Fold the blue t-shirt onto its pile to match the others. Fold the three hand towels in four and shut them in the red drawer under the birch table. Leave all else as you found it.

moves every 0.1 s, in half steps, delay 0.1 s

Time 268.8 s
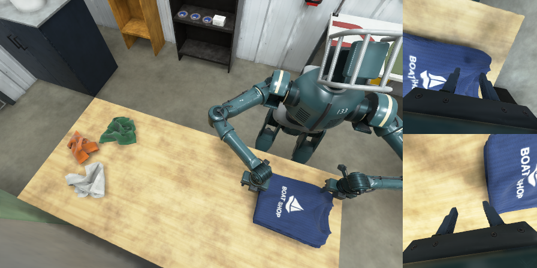C562 R551740305498600500593502464059e513686369 L647750298499600500594501465044e721702302

L540460470
L548462465500500500503
L555466460
L558470455
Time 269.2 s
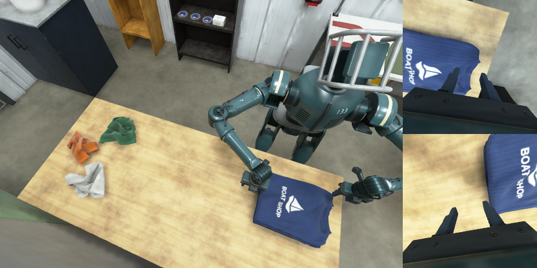C562 R551740305498600500593502464059e513686369 L656742292499600500594501465047e728697305

L558476455
L553482460
L542488470
L531494477500500498503e516488512
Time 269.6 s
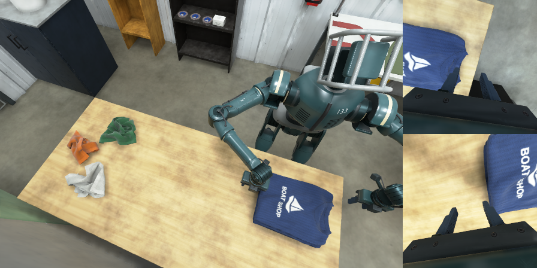C562 R551740305498600500593502464059e513686369 L668737283499600500594501465047e736694310

L516498488
hold
L500500500
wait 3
E492499
